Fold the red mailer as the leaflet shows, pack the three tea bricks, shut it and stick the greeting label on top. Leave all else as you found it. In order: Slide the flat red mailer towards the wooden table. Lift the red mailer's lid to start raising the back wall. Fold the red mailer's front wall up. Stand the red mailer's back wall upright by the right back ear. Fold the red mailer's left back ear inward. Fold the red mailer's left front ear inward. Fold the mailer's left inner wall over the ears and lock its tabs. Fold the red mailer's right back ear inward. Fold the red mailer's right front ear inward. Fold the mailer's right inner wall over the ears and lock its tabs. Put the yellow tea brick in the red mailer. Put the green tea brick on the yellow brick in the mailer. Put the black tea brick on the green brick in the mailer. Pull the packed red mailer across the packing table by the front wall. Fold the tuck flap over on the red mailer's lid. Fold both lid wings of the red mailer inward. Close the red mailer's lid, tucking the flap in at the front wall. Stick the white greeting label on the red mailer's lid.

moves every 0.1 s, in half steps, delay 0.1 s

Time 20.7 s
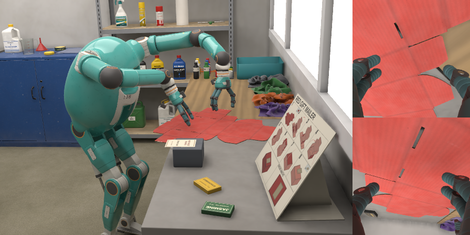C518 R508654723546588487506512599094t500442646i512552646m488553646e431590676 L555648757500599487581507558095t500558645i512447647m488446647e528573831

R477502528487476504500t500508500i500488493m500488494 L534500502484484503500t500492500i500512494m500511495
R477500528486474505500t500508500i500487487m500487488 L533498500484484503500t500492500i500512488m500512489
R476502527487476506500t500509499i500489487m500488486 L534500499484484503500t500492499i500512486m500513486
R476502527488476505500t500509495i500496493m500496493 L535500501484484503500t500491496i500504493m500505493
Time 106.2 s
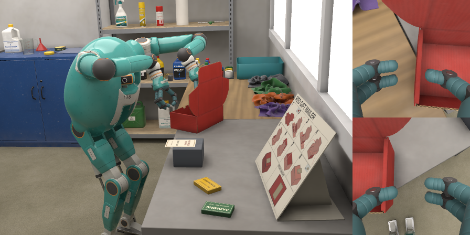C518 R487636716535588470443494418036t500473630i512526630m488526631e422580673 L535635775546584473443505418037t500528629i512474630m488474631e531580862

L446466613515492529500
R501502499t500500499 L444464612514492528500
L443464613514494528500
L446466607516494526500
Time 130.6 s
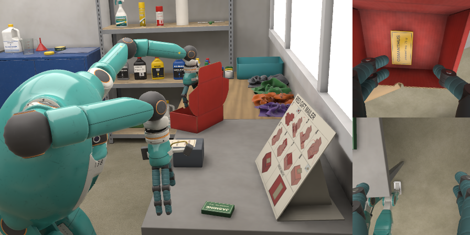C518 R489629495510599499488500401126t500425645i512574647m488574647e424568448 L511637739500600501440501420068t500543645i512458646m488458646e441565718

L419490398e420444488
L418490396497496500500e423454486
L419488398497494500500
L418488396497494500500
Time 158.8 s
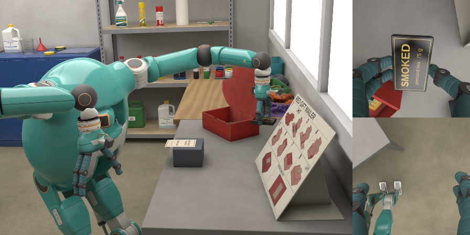C518 R441629520508599494441500419126t500425645i512574647m488574647e362569511 L580634660502600501452502412050t500533645i512466646m488466646e528577714

L449502608503534500500
L450502609503534500500
L450502609503534500500
L450502609503534500500
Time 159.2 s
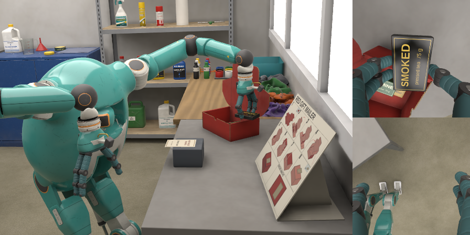C518 R441629520508599494441500419126t500425645i512574647m488574647e362569511 L568635683503600502431503428050t500533645i512466646m488466646e513567734

L450502609501534499500e414454550
L450502609503534500500
L460500581503528500500
L481500539
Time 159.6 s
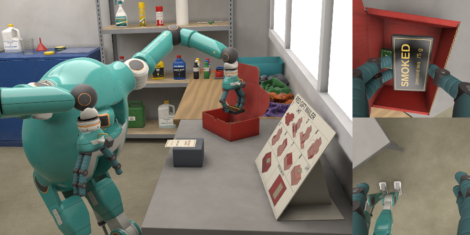C518 R441629520508599494441500419126t500425645i512574647m488574647e362568511 L556636707504600502415505448050t500533645i512466646m488466646e494557745

hold
hold
hold
hold
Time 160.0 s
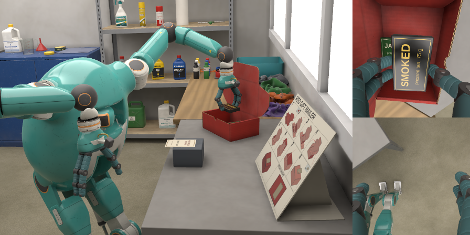C518 R441629520508599494441500419126t500425645i512574647m488574647e362568511 L554636712504600503412505453050t500533645i512466646m488466646e490555746

L503532503
L507564505
L508572506
L505564506
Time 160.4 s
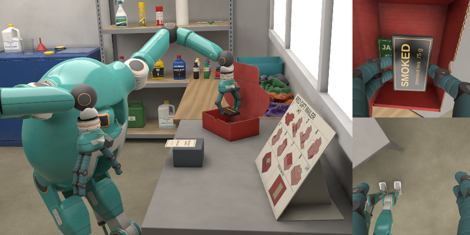C518 R441629520508599494441500419126t500425645i512574647m488574647e362568511 L555643712504600503412505453050t500533645i512466646m488466646e493556745

L503548503
L500532500t500487497i500511498m500511498
L500514500t500496500i500504500m500504500
Lt500501500i500499500m500499500
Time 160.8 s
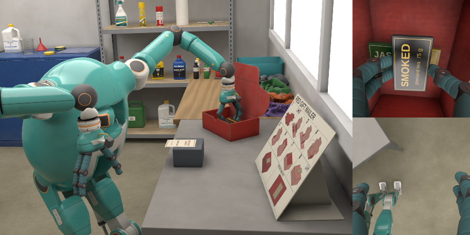C518 R441629520508599494441500419126t500425645i512574647m488574647e362568511 L556654713505600503412505453050t500533645i512466646m488466646e497558744

Lt500502500i500498500m500498500
Lt500503500i500497500m500497500
Lt500504500i500496500m500496500
Lt500508500i500493500m500493500
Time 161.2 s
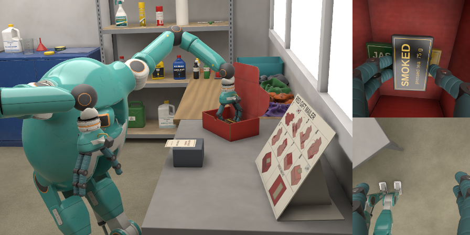C518 R441629520508599494441500419126t500425645i512574647m488574647e362568511 L555654713505600503412505453055t500536646i512464647m488464647e497558744

Lt500506500i500495500m500495500
hold
hold
hold
hold
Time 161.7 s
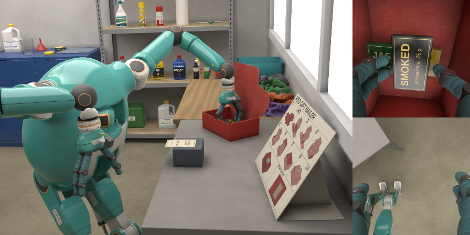C518 R441629520508599494441500419126t500425645i512574647m488574647e362568511 L555654713505600503412505453067t500543646i512459647m488459647e497558744

L497468494499500501500
L494434487t500496500i500504500m500504500
L483424472499500501500t500488500i500512500m500512500
L471436453i500512500m500512500
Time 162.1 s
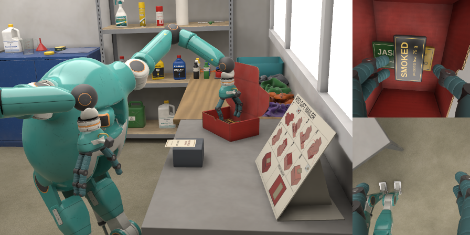C518 R441629520508599494441500419126t500425645i512574647m488574647e362568511 L554645711504600502412505453064t500541646i512460647m488460647e494557745

L461464436t500488500i500512500m500512500e496502504
L457492428t500488500i500512500m500512500
L466518444t500497500i500502500m500502500
L479540468t500493498i500505499m500505499
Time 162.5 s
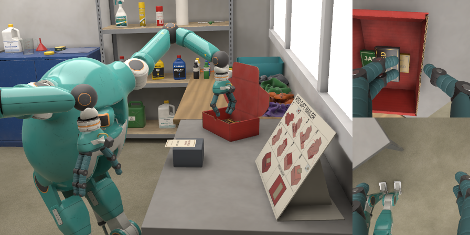C518 R441629520508599494441500419126t500425645i512574647m488574647e362568511 L546639697504600502412504453034t500526646i512475647m488475647e493556745

L492550485499500501500t500496500i500505500m500505500
L499550496t500494498i500505499m500505499
L500530500t500499500i500502500m500502500
Lt500497500i500502500m500502500
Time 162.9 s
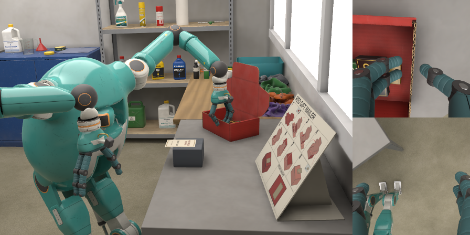C518 R441629520508599494441500419126t500425645i512574647m488574647e362568511 L544649695503600502412503453025t500521645i512479646m488479646e497558743

Lt500493499i500505499m500505499
Lt500500501i500501500m500501500
L501500501t500496499i500504499m500504499
Lt500497501i500503501m500503501
Lt500497501
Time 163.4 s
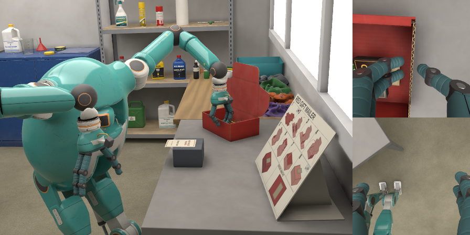C518 R441629520508599494441500419126t500425645i512574647m488574647e362568511 L544649695503600502412504453020t500518645i512481646m488482646e497558743

Lt500497501i500503501m500503501
Lt500496500i500504500m500504500
Lt500495500i500505500m500505500
Lt500495500i500505500m500505500
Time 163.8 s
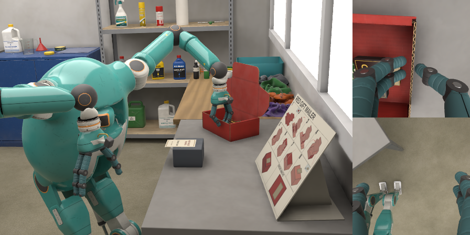C518 R441629520508599494441500419126t500425645i512574647m488574647e362568511 L544649695503600502412504453011t500514645i512485647m488485647e497558743

Lt500495500i500505500m500505500
Lt500501500i500505500m500505500
Li500505500m500505500
Li500505500m500505500
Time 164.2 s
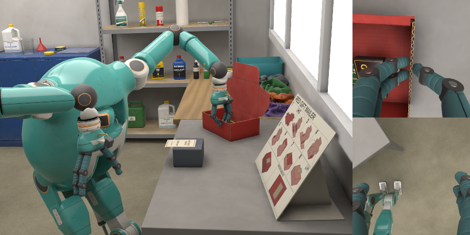C518 R441629520508599494441500419126t500425645i512574647m488574647e362568511 L544649695503600502412504453002t500510646i512491647m488491647e497558743

Lt500493497i500503498m500503498
Lt500488495i500506496m500506496
Lt500485493i500508495m500508495
Lt500487495
hold
hold
Li500509496m500509496
hold
L500500500
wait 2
L490500501500506500500
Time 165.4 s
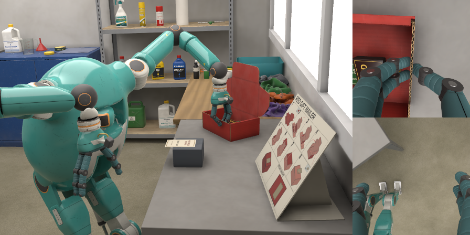C518 R441629520508599494441500419126t500425645i512574647m488574647e362568511 L544649695503600501412504453000t500508645i512493646m488493646e497558743

L477500502500512500500
L463500504500520500500
L452498506501526501500
L446498505501528501500
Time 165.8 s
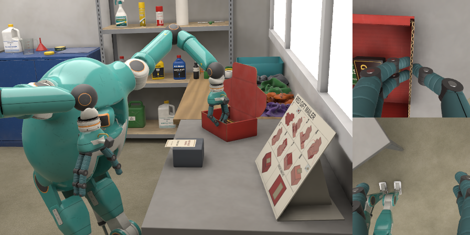C518 R441629520508599494441500419126t500425645i512574647m488574647e362568511 L540649695504600501408504461000t500508645i512493646m488493646e495556744

L445500504500528500500
L447500504500528500500
L450498504499528501500e464490511
L457498503499524501500
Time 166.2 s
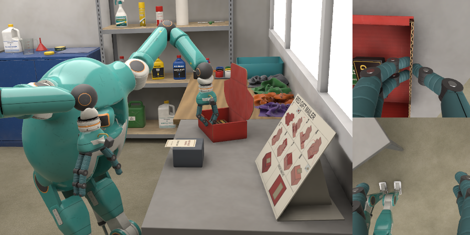C518 R441629520508599494441500419126t500425645i512574647m488574647e362568511 L528649696504600501402504481000t500508645i512493646m488493646e487552746

L467500502500518500500
L483500502
hold
hold
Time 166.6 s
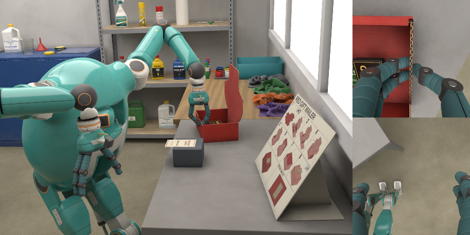C518 R441629520508599494441500419126t500425645i512574647m488574647e362569511 L521649697504600500400504495000t500508645i512492646m488493646e482551748

Rt500504500i500496500m500495500 Lt500491496i500507497m500507497
Rt500512500i500488500m500488500 Lt500497499i500502499m500502499
Rt500512500 Lt500501500i500499500m500499500
Rt500510499i500490499m500489499 Lt500502500i500498500m500498500
Rt500507499i500490499m500489499 Lt500503500i500497500m500497500
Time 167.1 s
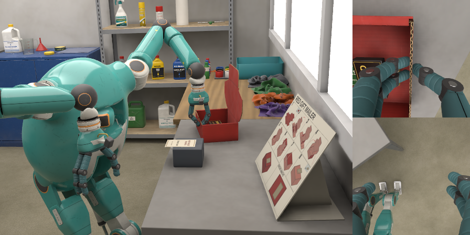C518 R441629520508599494441500419110t500436646i512563647m488563647e362569511 L521649697503600500400503494001t500509646i512491646m488492646e482551748

Rt500506500i500489500m500489500 Lt500504500i500496500m500496500
Rt500506500i500488500m500488500 Lt500511500i500490500m500490500
Rt500506500i500488500m500487500
Rt500507500i500489500m500488500 Lm500493500
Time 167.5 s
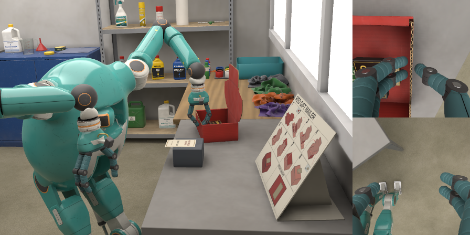C518 R441629520508599494441500419089t500443645i512550647m488550647e362569511 L521649697503600500400503494014t500516646i512485646m488486646e482551748

Rt500508500i500490500m500495500
Rt500509500i500495500m500495500 Lm500498500
Rt500509500i500496500m500496500
Rt500509500
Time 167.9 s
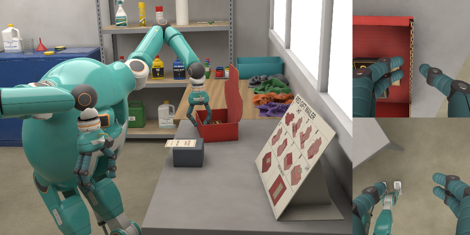C518 R441629520508599494441500419071t500453645i512540647m488541646e362569511 L521649697503600500400503494024t500521646i512480646m488481646e482551748

Rt500499500i500497500
Rt500504500i500493500m500494500
Rt500501500i500499500m500499500
Rt500508499i500497499m500496499
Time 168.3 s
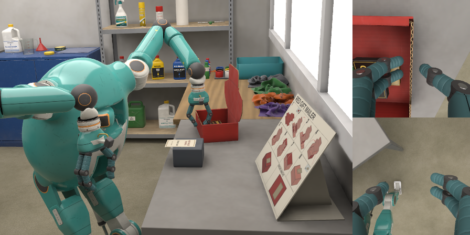C518 R441629520508599494441500419062t500457646i512536647m488536647e362569511 L521649697503600500400503494024t500521646i512480646m488480646e482551748

Rt500503500i500503500m500502500
hold
hold
Ri500501500 L500496500
L500474500
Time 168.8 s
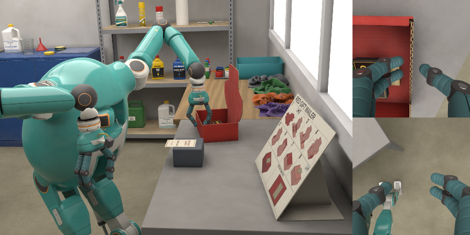C518 R441629520508599494441500419059t500461645i512538647m488537646e362569511 L521649697503600500400503494024t500521646i512480646m488480646e482551748

L500450497
L501444483
L503448465
L504456445
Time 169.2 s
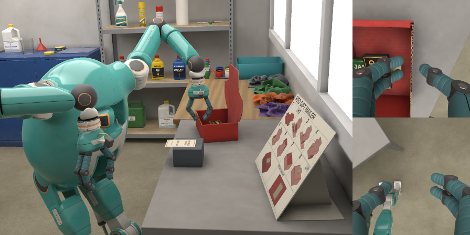C518 R441629520508599494441500419059t500461645i512538647m488537646e362569511 L521640695504600500400504494024t500521646i512480646m488480646e479550748

L506466438
L504482459
L501494486
hold
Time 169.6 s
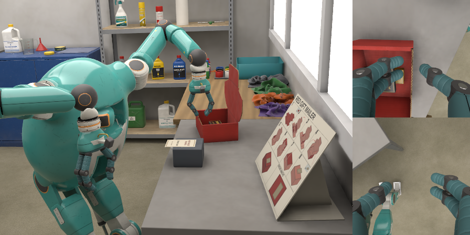C518 R441629520508599494441500419059t500461645i512538647m488537646e362569511 L522633684503600500400503495024t500521646i512480646m488480646e486552747

hold
hold
B499503505
B498507515
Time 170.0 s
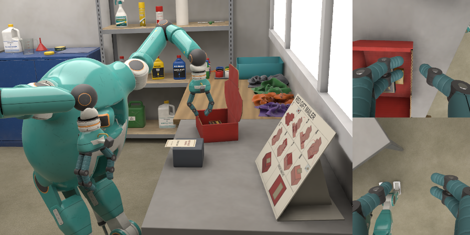C518 R441629520508599494441500419059t500461645i512538647m488537646e362569511 L522633684503600500400503495024t500521646i512480646m488480646e486552747

B497513525
B496518534
B494523543
B493527552
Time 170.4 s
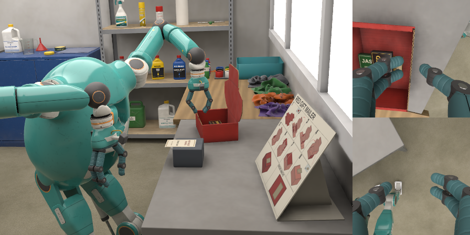C518 R452629528509599495446500416059t500461645i512538647m488537646e373569513 L521633697503600501401503488024t500521646i512480646m488480646e481552757

B492530558
B491532562
B490534566
B490535569
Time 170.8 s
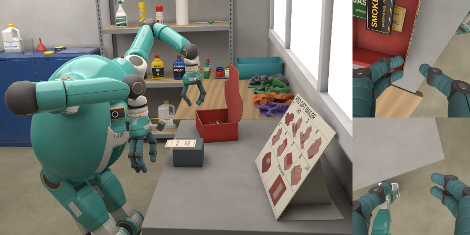C518 R476629550509600496462500408059t500461645i512538647m488537646e401569522 L515633729503600501404503471024t500521646i512480646m488480646e465552781

B490535569
B490535569
B490534565
B491531561
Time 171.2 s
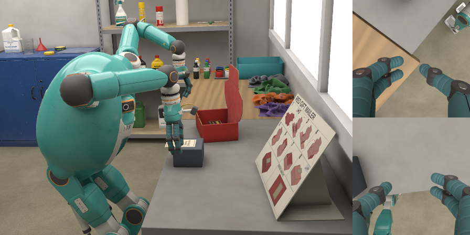C518 R499629583510600498482500402059t500461645i512538647m488537646e432569539 L500633766503600502413503451024t500521646i512480646m488480646e440552806

B492528556
B493525549
B494522542
B496517533
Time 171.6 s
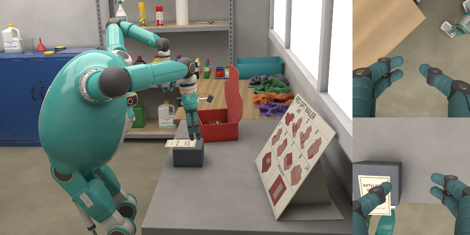C518 R512629613510600500499500400059t500461645i512538647m488537646e454569558 L481633793503600502422503437024t500521646i512480646m488480646e416552822

B497511522
B498506512
hold
hold
